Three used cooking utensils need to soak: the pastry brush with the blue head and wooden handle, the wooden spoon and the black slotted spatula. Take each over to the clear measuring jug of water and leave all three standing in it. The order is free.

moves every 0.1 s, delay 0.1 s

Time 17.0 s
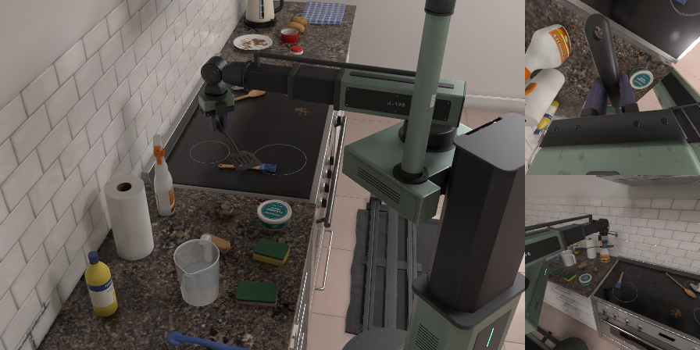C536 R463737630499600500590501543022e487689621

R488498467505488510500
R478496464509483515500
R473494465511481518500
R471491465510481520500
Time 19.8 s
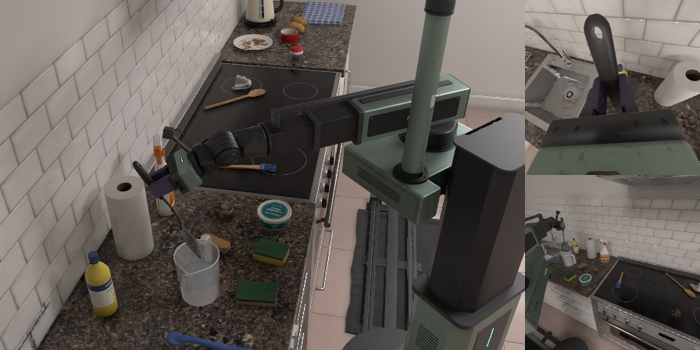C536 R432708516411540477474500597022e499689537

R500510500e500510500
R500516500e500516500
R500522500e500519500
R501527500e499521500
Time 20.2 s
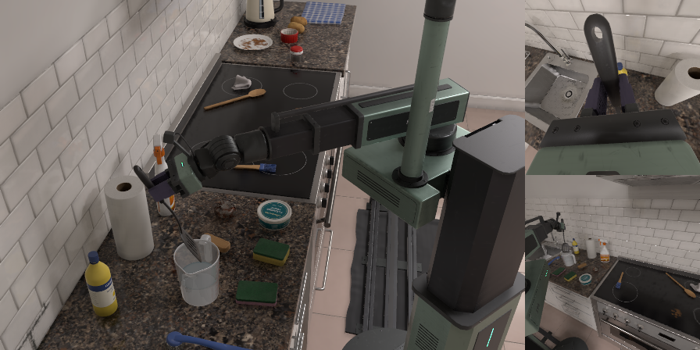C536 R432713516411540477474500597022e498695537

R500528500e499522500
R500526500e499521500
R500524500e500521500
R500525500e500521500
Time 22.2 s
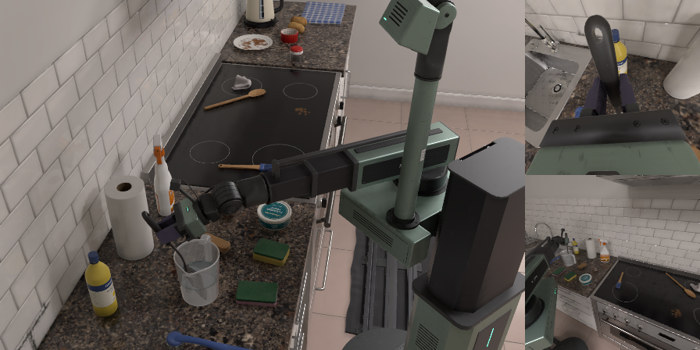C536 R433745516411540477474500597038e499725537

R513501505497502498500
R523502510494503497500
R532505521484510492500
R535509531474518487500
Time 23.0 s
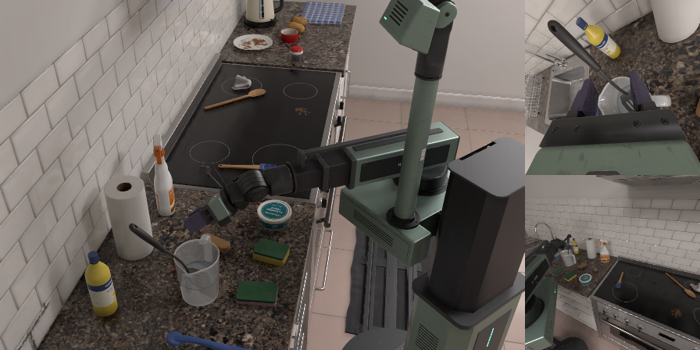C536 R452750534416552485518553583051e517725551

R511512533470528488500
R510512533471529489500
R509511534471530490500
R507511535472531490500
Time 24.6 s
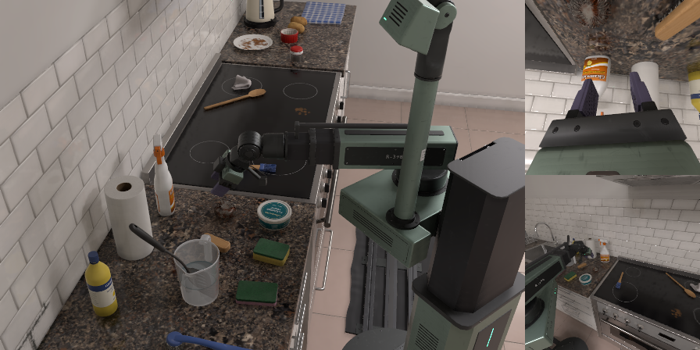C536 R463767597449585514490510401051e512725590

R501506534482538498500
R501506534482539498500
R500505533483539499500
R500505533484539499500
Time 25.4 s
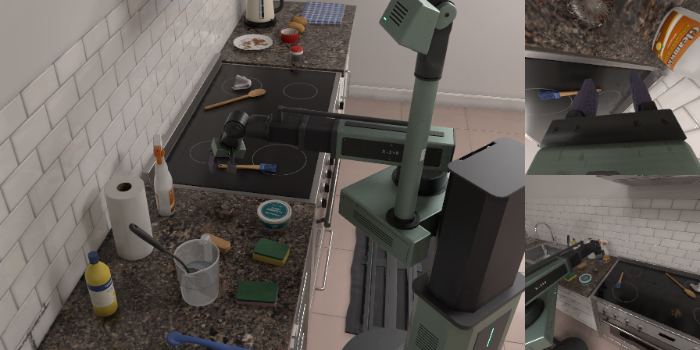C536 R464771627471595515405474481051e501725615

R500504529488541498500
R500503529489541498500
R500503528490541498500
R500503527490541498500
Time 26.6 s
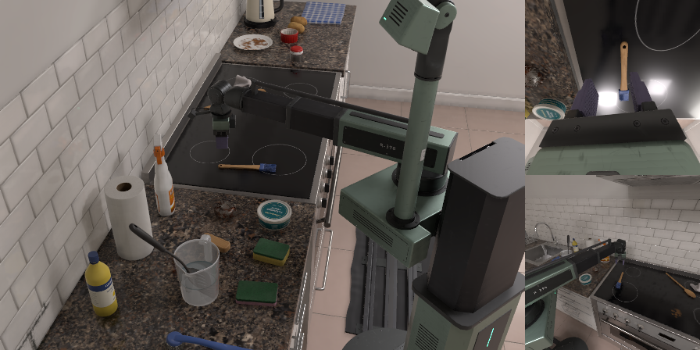C536 R462774670499600500504500600051e484725658

R499500509
hold
R500500500
hold
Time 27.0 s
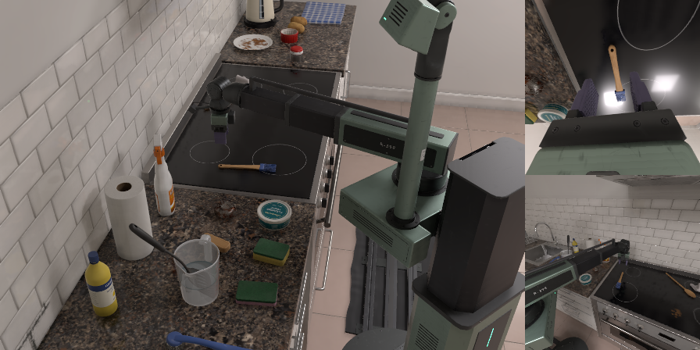C536 R462774673499600500507500600051e484725660

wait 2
R500502500
R500507500e500507500
R500515500e500515500
R500523500e500520500
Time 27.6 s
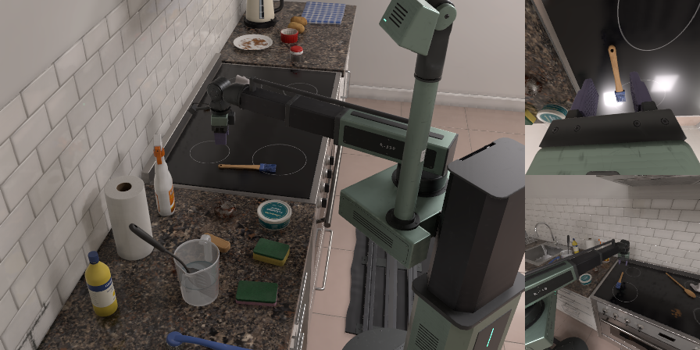C536 R462776673499600500507500600051e484729660

R500528500e500522500
R500528500e500522500
R500529500e500521500
R500528500e500521500
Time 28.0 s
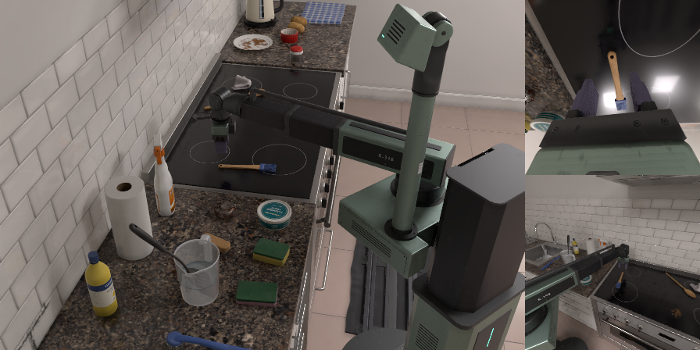C536 R462786673499600500507500600051e484739660

R500527500e500521500
R500526500e500521500
R500521500e500521500
R500513500e500513500
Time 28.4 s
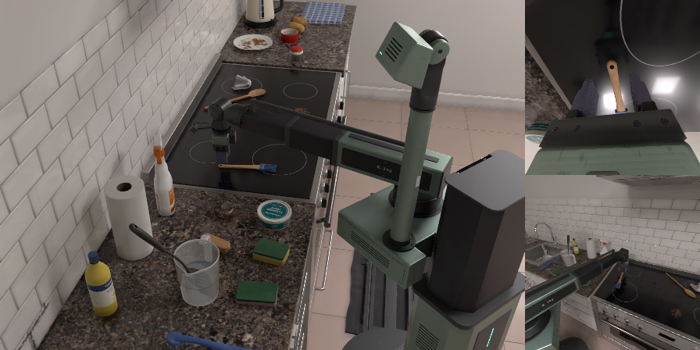C536 R462796673499600500507500600051e484749660

hold
hold
hold
hold
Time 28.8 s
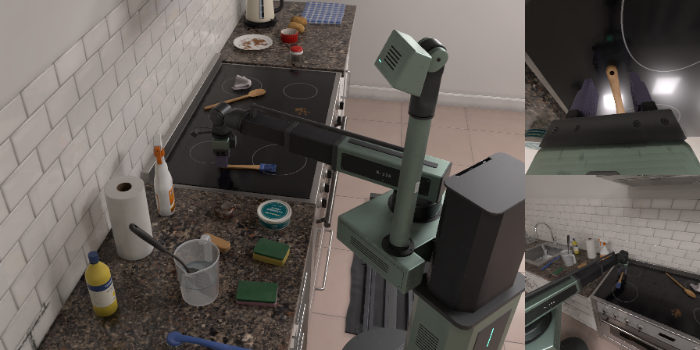C536 R462798673499600500507500600051e484750660

R500501500
R500505500e500505500
R500512500e500512500
R500516500e500516500
R500514500e500514500
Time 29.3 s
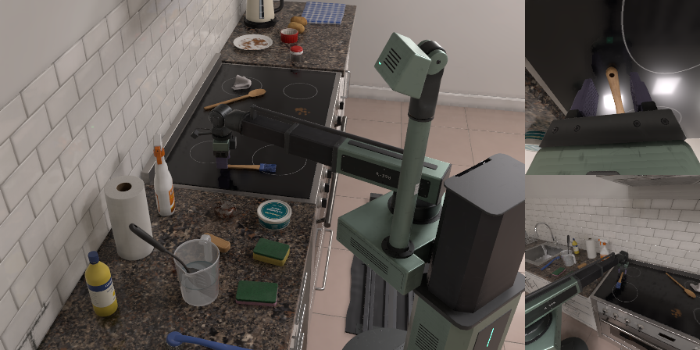C536 R462802673499600500507500600051e484754660

R500507500
hold
hold
R500499500500500500460
R500500500500500500460
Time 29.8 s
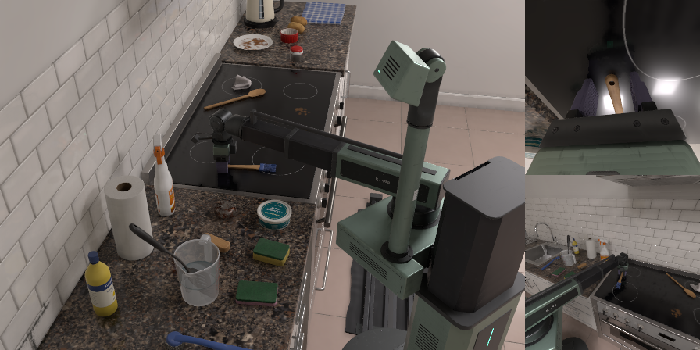C536 R462804673499600500507500600051e484756660

R500500500500500500460
hold
hold
R500500500500500500461
hold
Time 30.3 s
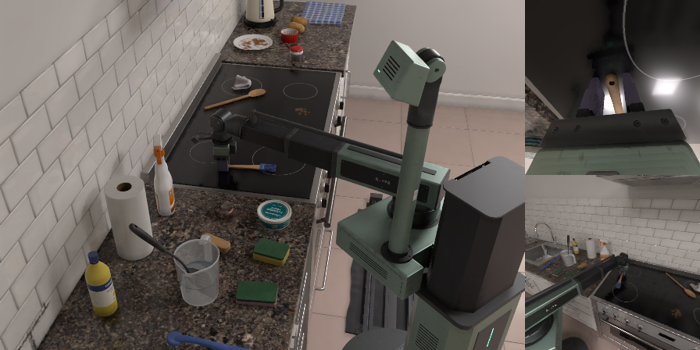C536 R462804673499600500507500600018e484756660

hold
hold
hold
hold
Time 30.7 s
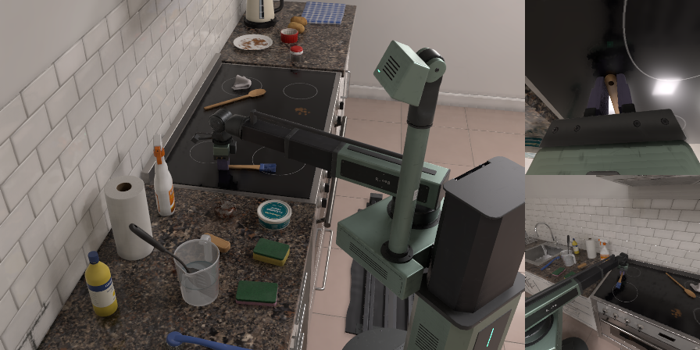C536 R462804673499600500507500600016e484756660

hold
R500499500
R500495500e500495500
R500490500e499490500
R500484500e499484500
R500480500e499480500
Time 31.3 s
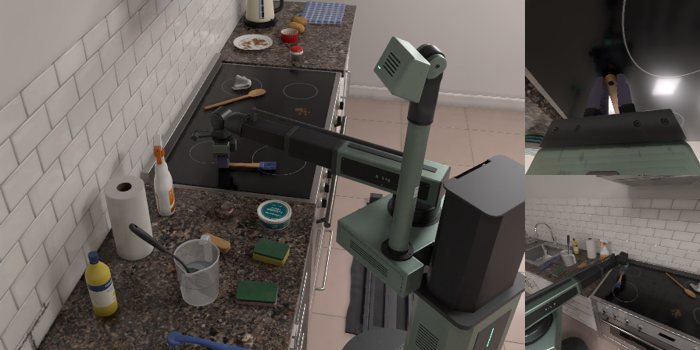C536 R462800673499600500507500600016e484752660

R500475500e500479500
R500472500e500479500
R500472500e500479500
R501471500e500479500
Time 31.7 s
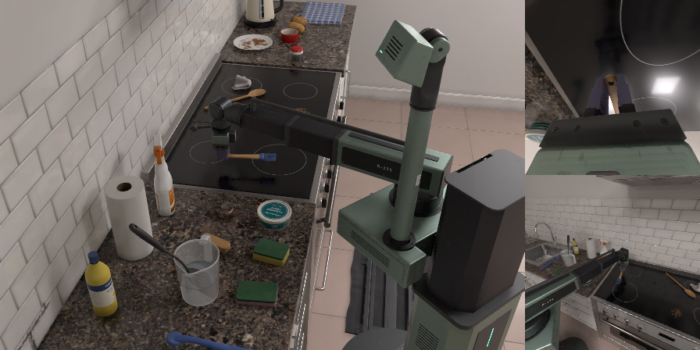C536 R462790673499600500507500600016e484742660

R500472500e500479500
R500472500e499479501
R500471500e499479500
R500471500e499479500
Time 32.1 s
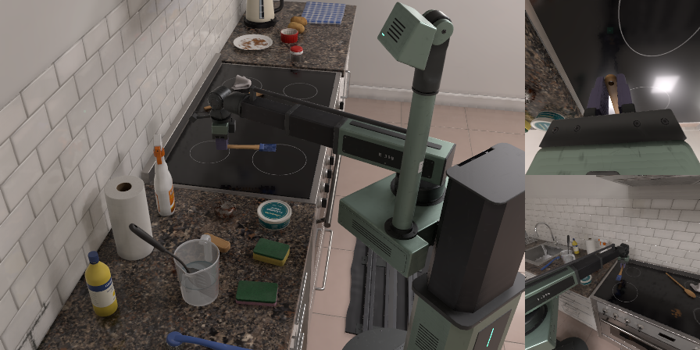C536 R462780673499600500507500600016e484732660

R500472500e499479500
R500473500e499479500
R500472500e499479501
R500472500e499479501
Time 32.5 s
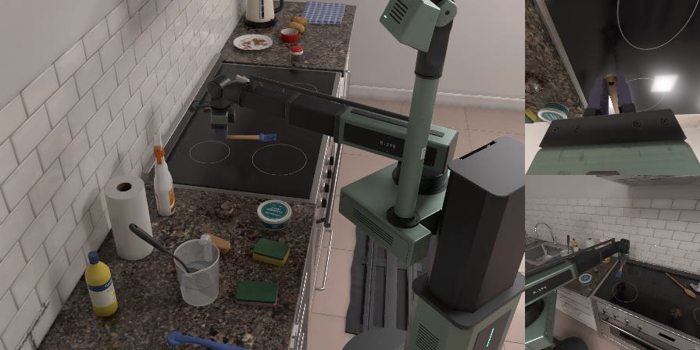C536 R462770673499600500507500600016e484722660

R500472500e499479500
R500471500e499479500
R500472500e499479500
R500472500e499479500
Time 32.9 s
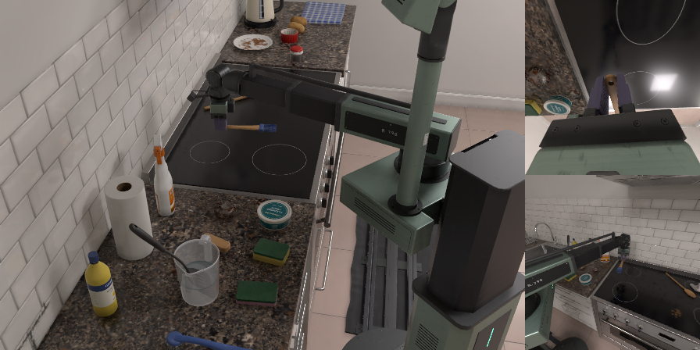C536 R462760673499600500507500600016e484712660

R500474500e499479500
R500478500e499479500
R500484500e500484500
R500493500e500493500
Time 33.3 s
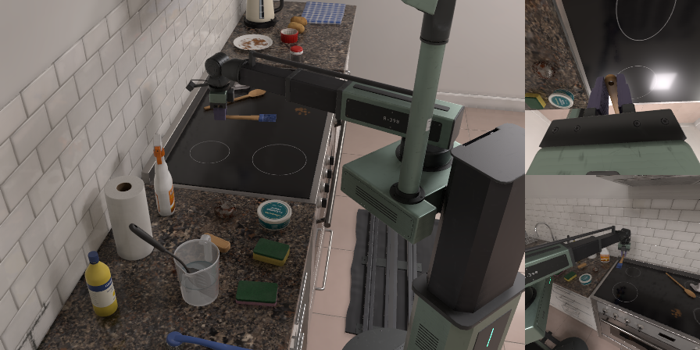C536 R462751673499600500507500600016e484703660

R500499500
hold
hold
hold
R503500487500498499500
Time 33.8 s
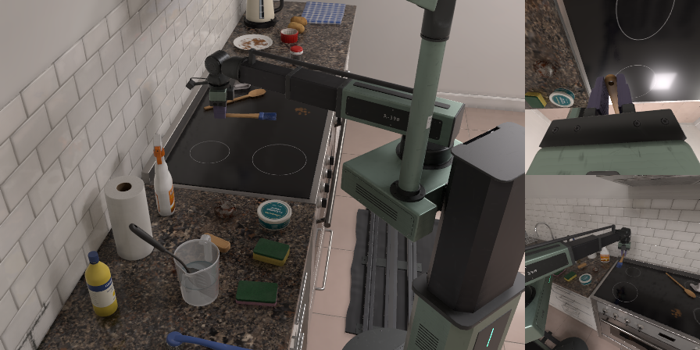C536 R462751673499600500507500600016e484702660

R506500471500496499500
R511499455500495500500
R513499445500493501500
R510500440500492504500
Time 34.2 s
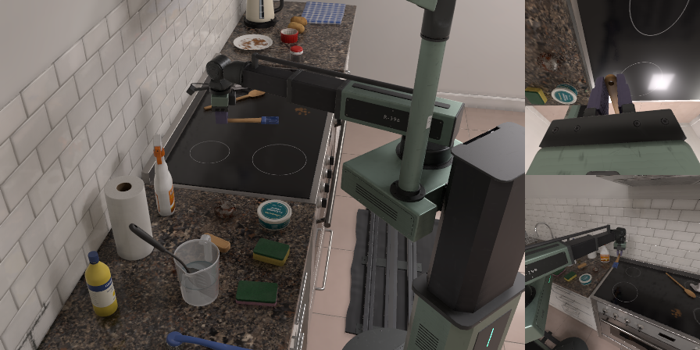C536 R465751658499600501501499600016e489702643

R503500439501492508500
R493497439502493515500
R485494440501494521500
R481490440500494524500
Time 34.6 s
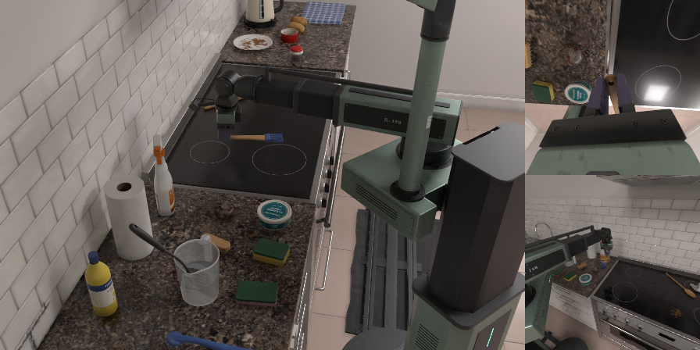C536 R465750631482598503490495599016e499702619

R481487440500494523500
R483484440499494522500
R484482440497494522500
R485481440496494521500
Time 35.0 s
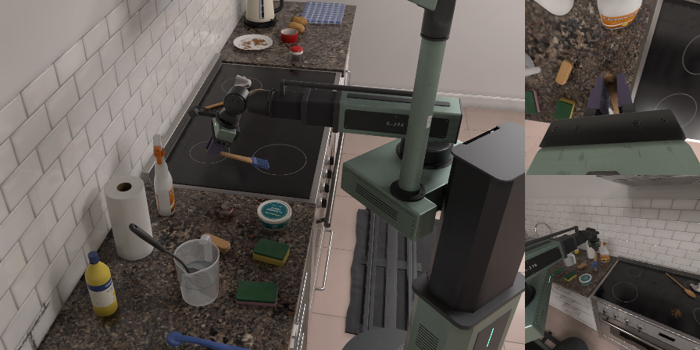C536 R457744604450587499483491598016e507702598

R486480439496494520500
R487479439495494519500
R489478439494494518500
R490477439493493517500
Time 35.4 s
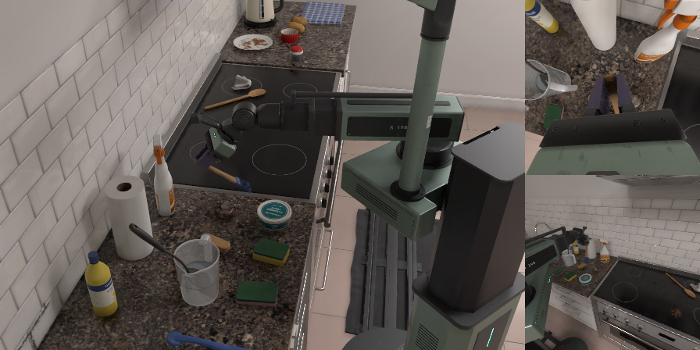C536 R452736578428569489477492597016e512702581

R491477439492493516500
R491476440492494516500
R492476440492494515500
R494479438492493513500
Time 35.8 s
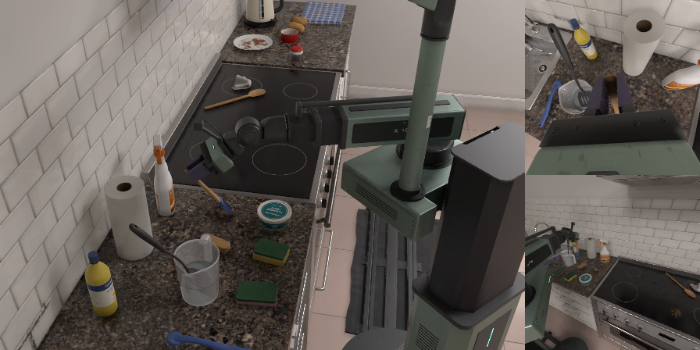C536 R448726551416549475470496595016e514702565

R495482439493492510500
R496487446495493507500
R498492455497494504500
R499496468499495502500
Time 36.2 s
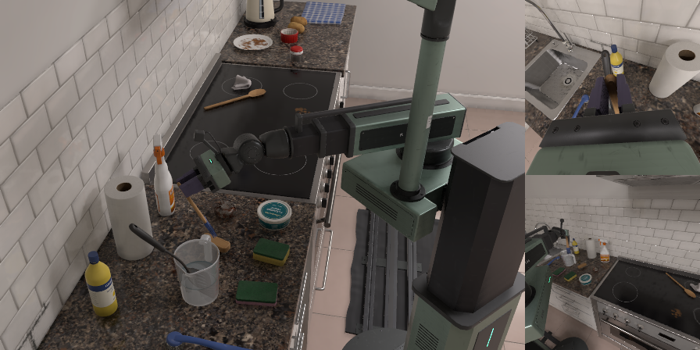C536 R447720526414535463461500592016e513702550

R499499480499496501500
R499500491
hold
hold
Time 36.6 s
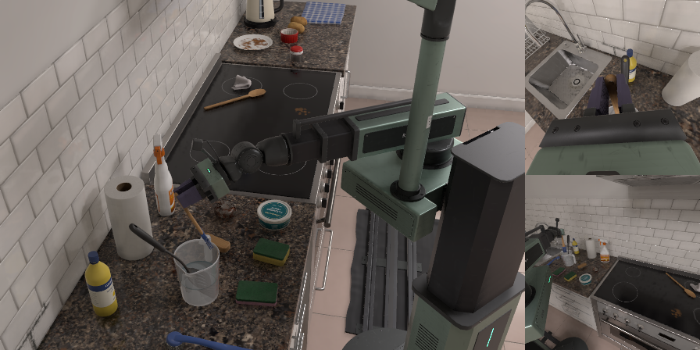C536 R447719518415534459457500590016e512702547

R500500500
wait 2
R500502500
R500507500e500507500
R500513500e500513500
R500519500e500518500
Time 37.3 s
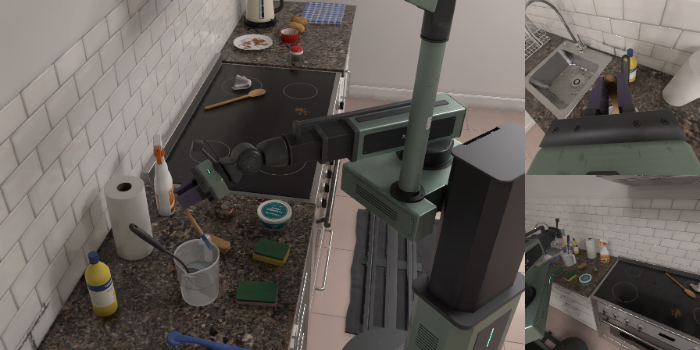C536 R447721518415534459457500590016e512705547

R500524500e499521499
R500529500e498522499
R500528500e498522499
R500526500e499521499
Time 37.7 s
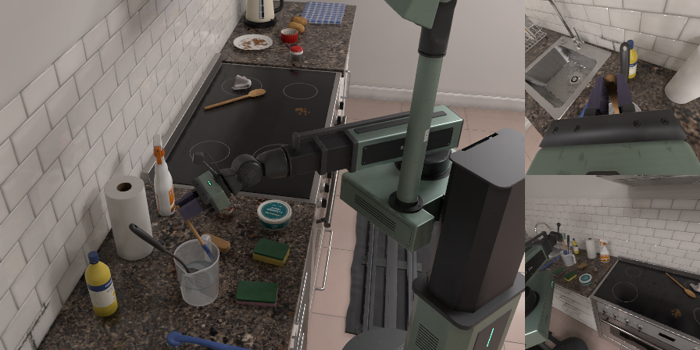C536 R447731518416536459457500590016e511715547

R500524500e499521500
R500525500e499521500
R500525500e499521500
R500524500e500521500
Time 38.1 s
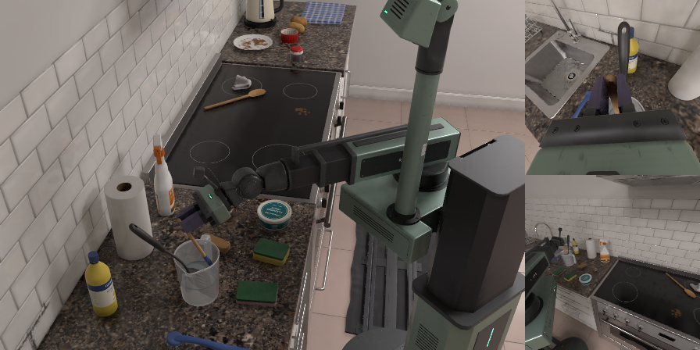C536 R447741518416536459457500590016e511725547

R500524500e500521500
R500525500e499521500
R500523500e500521500
R500518500e501521500
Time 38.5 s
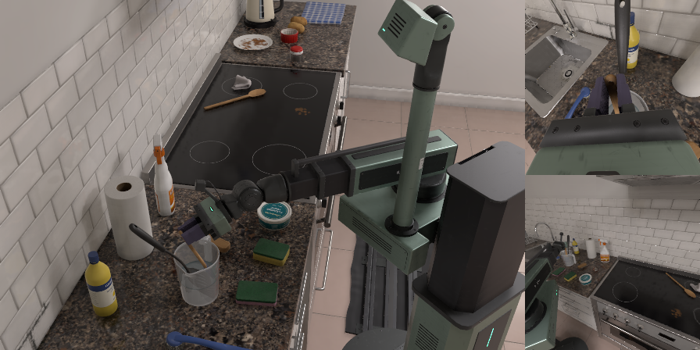C536 R447751518416535459457500590017e511735547

R500511500e501514500
hold
hold
R500500500500500500535
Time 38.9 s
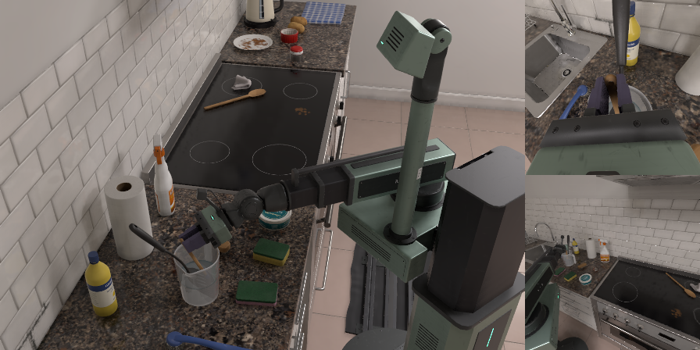C536 R447755518415534459457500590017e512739547

R501500501
hold
R503500503
R510500508500501500500
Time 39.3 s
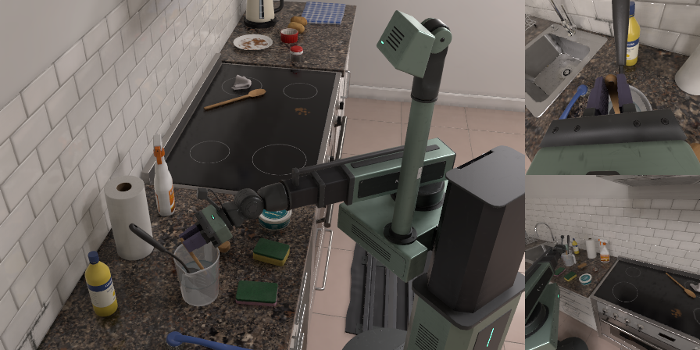C536 R447755519415534459457500590032e512739547

R518500517500502500500
R521500534500504500500
R520502550501507499500
R515506557504508498500
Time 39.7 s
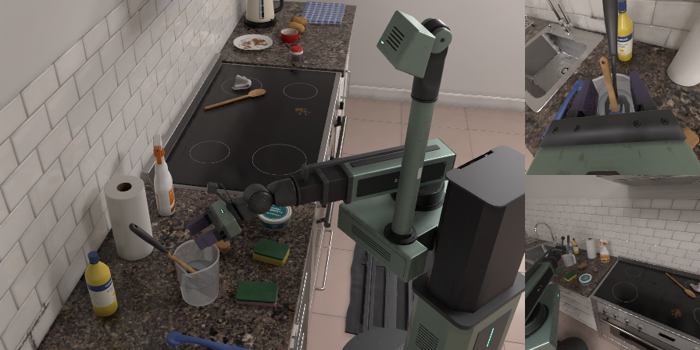C536 R455755530413534463461500592052e522739557

R508510559507507496500
R503516561511506493500
R502520561513505490500
R501521560513504489500
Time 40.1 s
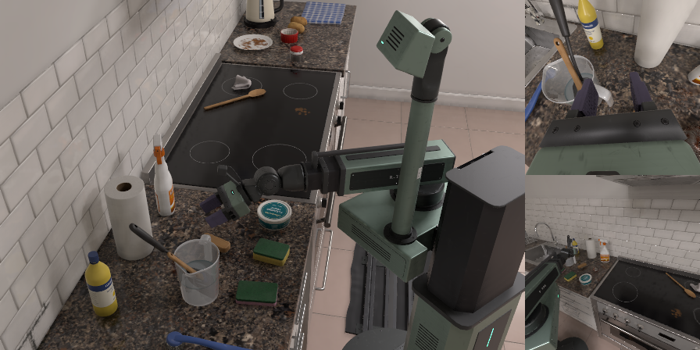C536 R458760557414544476469491595052e525739573

R499522560513503488500
R498521561512503487500
R498520561511503487500
R498519561511503486500
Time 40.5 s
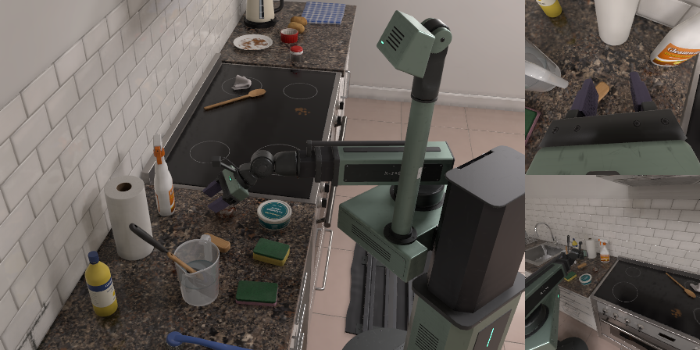C536 R458769583422562489470479593052e520739589

R497518560510503486500
R496517561508502486500
R496516561507502486500
R495515561507501485500
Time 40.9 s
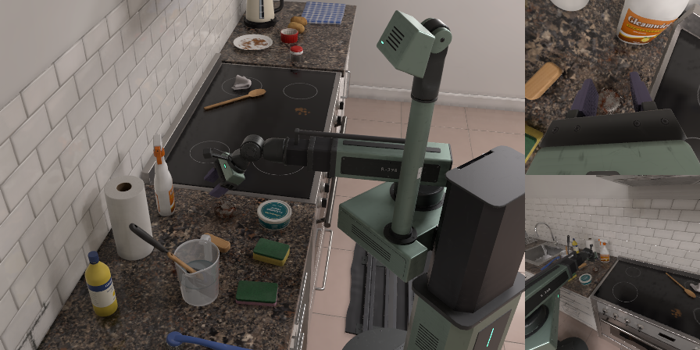C536 R457776610436577500468474591052e511739607

R494514560506500485500
R494513561505499485500
R494512561504499485500
R492511560502499484500
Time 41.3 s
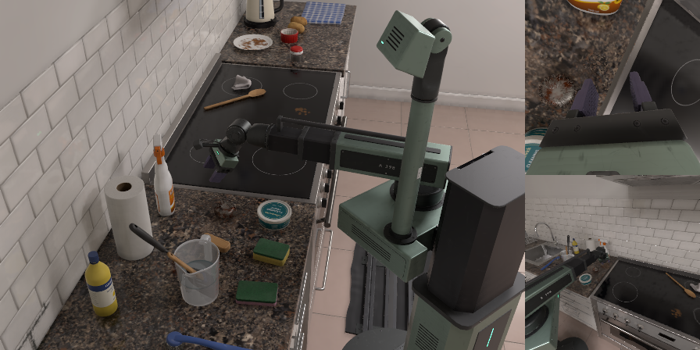C536 R455782636455589506461474589052e499739627

R492510560501498484500
R491508560501496484500
R491507560500496484500
R489505560498496485500
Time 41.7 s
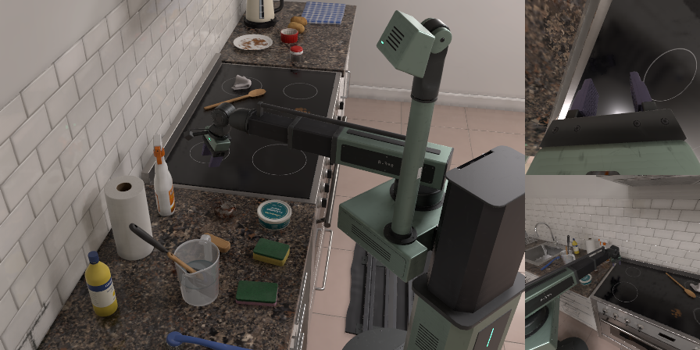C536 R451786662477597506452483586052e483739651

R488504560498496486500
R485502558498497488500
R482501555498499491500
R482500548499500494500
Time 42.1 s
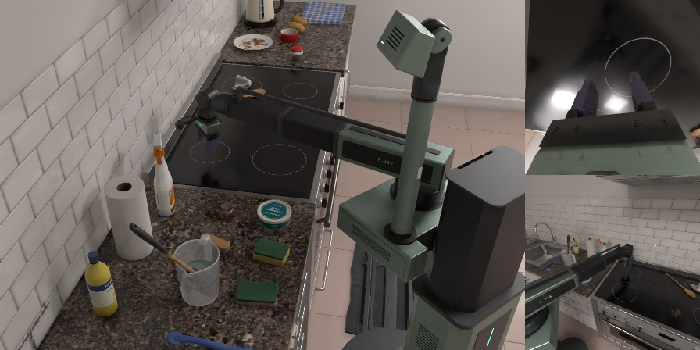C536 R445787688495600501446497584052e467739677

R483500538499501497500
R487500525
R492500516501501500500
R497500508
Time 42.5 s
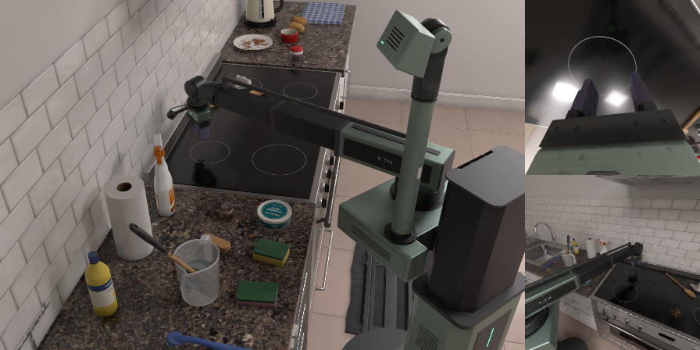C536 R439787703500600500447500585052e459739689

hold
hold
R499500500
hold
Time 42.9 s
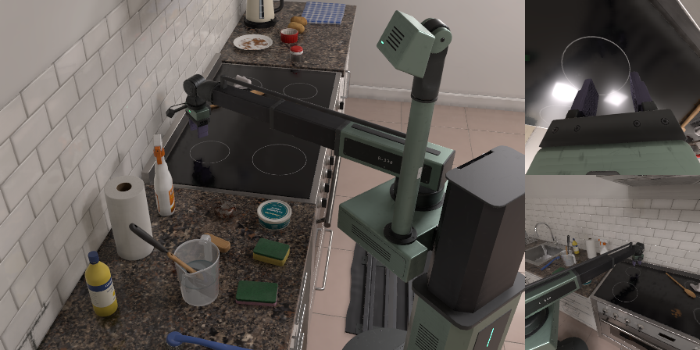C536 R438787704500600501447499585052e459739690

R500500500
B502498500
B507493500
B514485500
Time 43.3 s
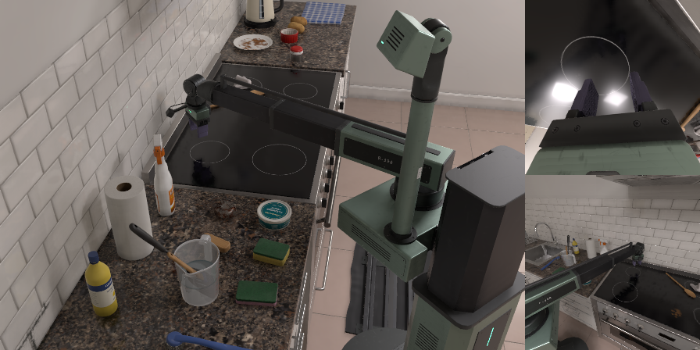C536 R438787706500600501447499585052e459739692

B522477500
B529470500
B534464500
B538460500
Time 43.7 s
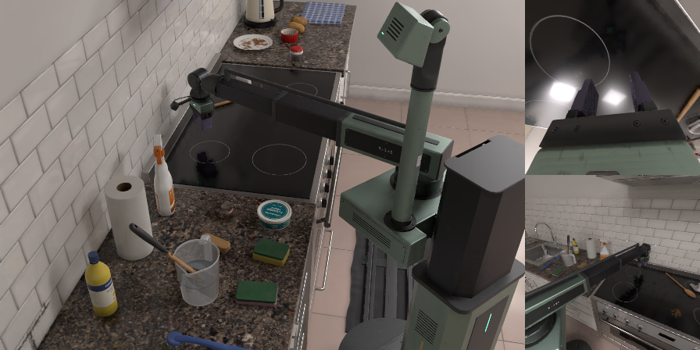C536 R442787723500600501447499585052e463739709

B542456501
B544454501
B545453500
B545454500
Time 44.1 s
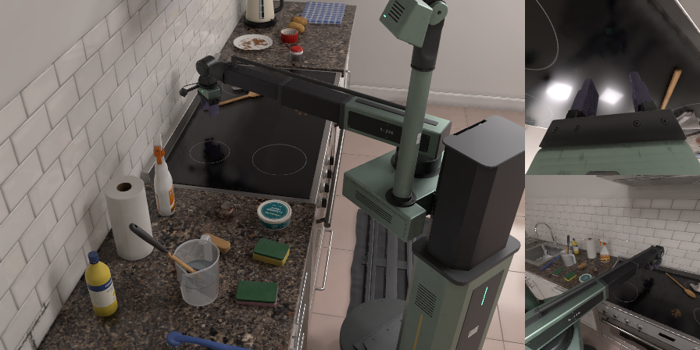C536 R447787750500600501447499585052e468739736

B543455501
B540458501
B536462500
B531467500
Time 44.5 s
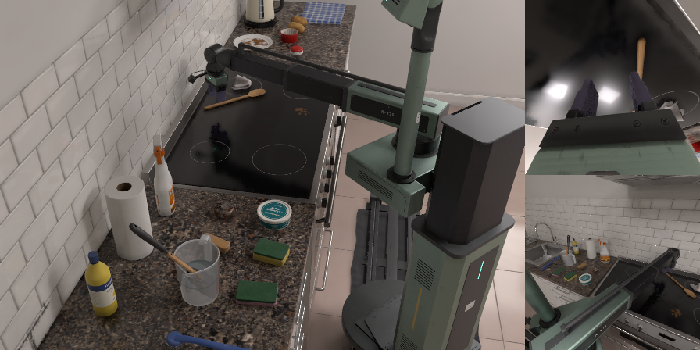C536 R452788776500600500447499585052e473739761

B525474500
B518481500
B511489500
hold
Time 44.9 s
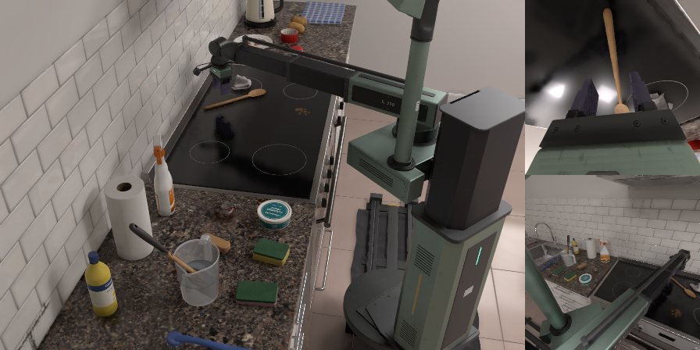C536 R455788788500600500447499585052e475739774

hold
hold
hold
hold
